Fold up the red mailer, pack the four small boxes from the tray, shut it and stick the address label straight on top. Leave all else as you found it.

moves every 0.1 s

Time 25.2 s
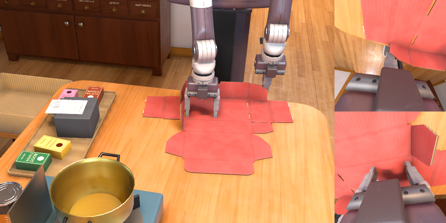C534 R525698538500600500400500509080e518583576 L581690565500598520400499507000e585566571

L478499482498500505500
L474499488498499506500
L473500493497499508500
L475500497496499508500
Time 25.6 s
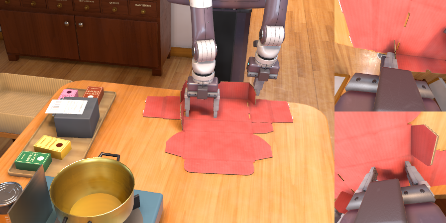C534 R525698538500600500400500509080e518583576 L571690559492598517401490506000e582568571

L476499501496500507500
L475499506497500506500
L476499517498499503500
L481496521498499501540
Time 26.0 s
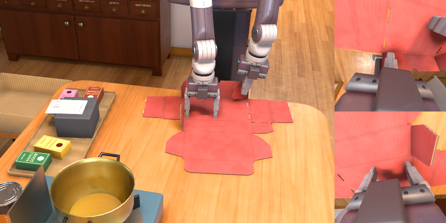C534 R525698538500600500400500509080e518583576 L561690562484598513402483506000e577567574

L494480505496500499540
L507465481495500497540
L518473459494500495540
L524493448495500495539
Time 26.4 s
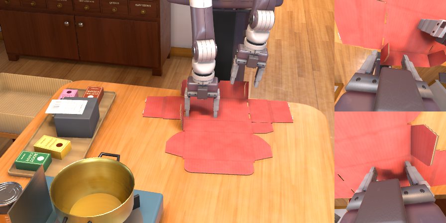C534 R525698538500600500400500509080e518583576 L563680556488599505401488507081e577558576

L524508443496499496500
L521515442496499496500
L515523443
L509527449
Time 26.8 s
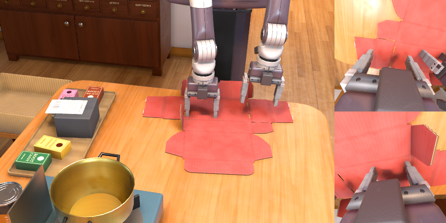C534 R525698538500600500400500509080e518583576 L570685536492600501401492507094e582569567

L506519468
L503507488
hold
hold
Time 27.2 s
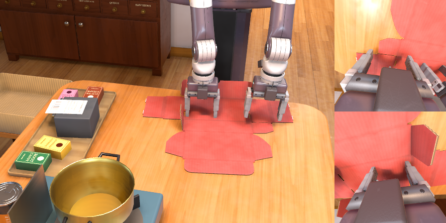C534 R525698538500600500400500509080e518583576 L572691525493600501401493507094e584577564

hold
hold
L500501499
hold
L500500499
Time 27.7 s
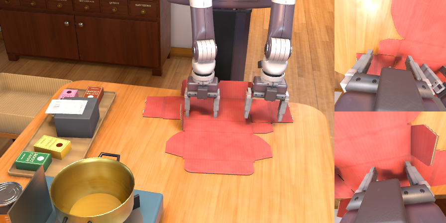C534 R525698538500600500400500509080e518583576 L572692525493600501401493507094e584578564

hold
hold
hold
L498511496
L495521492
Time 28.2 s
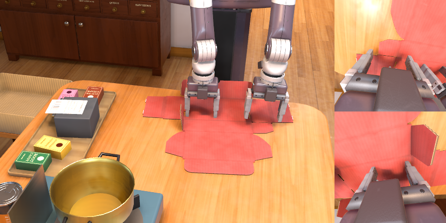C534 R525698538500600500400500509080e518583576 L572693524493600501401493507094e584580564

L496521493
L497514497
L494506501
L489502501
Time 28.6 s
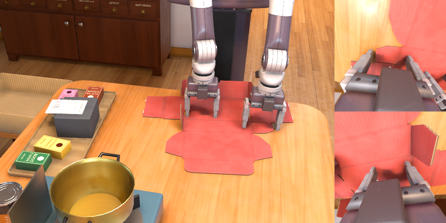C534 R525698538500600500400500509080e518583576 L570699522494600501400494507094e582586563

L490501501
L493500500
L494495501
L492490501
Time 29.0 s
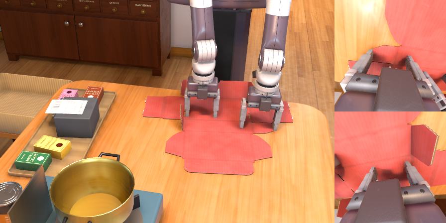C534 R525698538500600500400500509080e518583576 L569698522495600501400495507094e581586563

L491487501
L491487501
L490488502
L491489502500500503500
